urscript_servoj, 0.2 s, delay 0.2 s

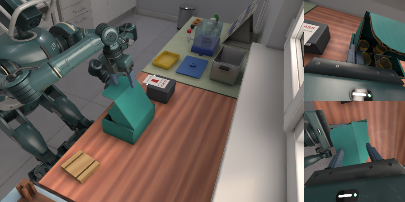R joints 109 9 -77 69 -83 98 -28, 517 17 207, 19 17 -97, 98 0 19, 70. L joints 100 33 -102 126 -153 89 101, 519 89 96, 92 2 -40, 3 -100 1, 2. Torso joints 172. Base. Camera 923 -612 733, -32 70 -63, 89 45 5
servoj([1.9097, 0.1616, -1.3432, 1.2004, -1.4400, 1.7088, -0.4956]) # right
rq_move(94) # right
servoj([1.7413, 0.5726, -1.7722, 2.1944, -2.6744, 1.5531, 1.7595]) # left
rq_move(250) # left
set_torso([0.172])
set_base([0.000, 0.000, 0.0000])

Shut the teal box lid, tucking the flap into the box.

servoj([1.8483, 0.1756, -1.3737, 1.2323, -1.4762, 1.6516, -0.4969]) # right
rq_move(93) # right
servoj([1.7445, 0.5674, -1.7695, 2.1889, -2.6648, 1.5590, 1.7539]) # left
rq_move(254) # left
set_base([0.000, 0.000, -0.0003])
